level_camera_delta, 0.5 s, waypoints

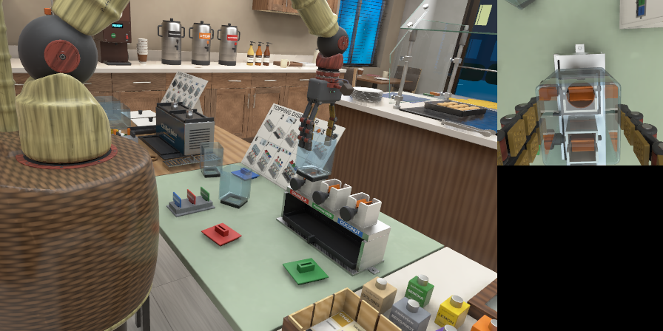R 225 300 1012, -1 100 -1, 83 1 56, 79. Base. Camera 1337, 3 36 93, 100 -8 0

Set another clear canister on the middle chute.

R500500500499500500525 B500500500
